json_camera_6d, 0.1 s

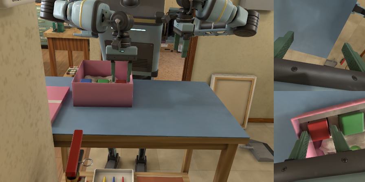R -60 -48 860, -4 96 28, -100 -2 -8, 46. L 184 -172 967, -5 90 43, -14 -43 89, 101. Base. Camera 434, 5 -90 -43
{"right": {"position": [-0.060, -0.048, 0.860], "rotation": [0.066, 0.282, -0.957, -0.997, -0.021, -0.075], "gripper": 0.046}, "left": {"position": [0.184, -0.172, 0.967], "rotation": [-0.989, 0.016, -0.145, -0.137, -0.434, 0.890], "gripper": 0.101}, "base": [0.000, 0.000, 0.000]}

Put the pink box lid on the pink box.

{"right": {"position": [-0.060, -0.063, 0.854], "rotation": [0.066, 0.292, -0.954, -0.997, -0.024, -0.076], "gripper": 0.048}, "left": {"position": [0.184, -0.172, 0.967], "rotation": [-0.989, 0.016, -0.145, -0.137, -0.434, 0.890], "gripper": 0.101}, "base": [0.000, 0.000, 0.000]}
